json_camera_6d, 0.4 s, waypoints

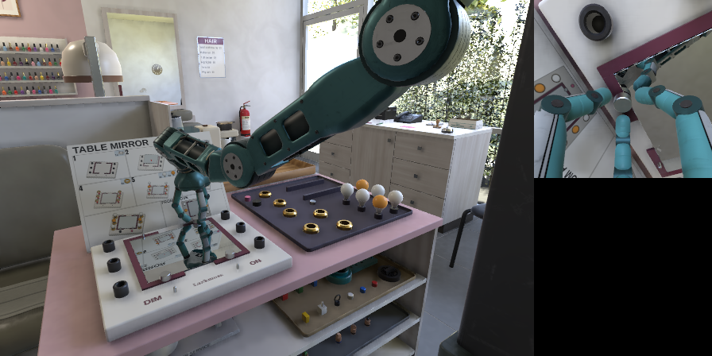R -208 113 890, 2 95 30, -39 29 -87, 32, tips 0 -24 152, 22 12 153, -21 12 152. Base. Camera 427, -2 -95 -30
{"arm": {"position": [-0.208, 0.113, 0.890], "rotation": [0.920, 0.100, -0.378, -0.391, 0.286, -0.875], "gripper": 0.032, "thumb": [0.000, -0.024, 0.152], "index": [0.022, 0.012, 0.153], "middle": [-0.021, 0.012, 0.152]}, "base": [0.000, 0.000, 0.000]}

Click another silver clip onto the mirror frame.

{"arm": {"position": [-0.208, 0.101, 0.886], "rotation": [0.920, 0.100, -0.378, -0.391, 0.286, -0.875], "gripper": 0.032, "thumb": [0.000, -0.024, 0.152], "index": [0.021, 0.013, 0.153], "middle": [-0.022, 0.012, 0.152]}, "base": [0.000, 0.000, 0.000]}
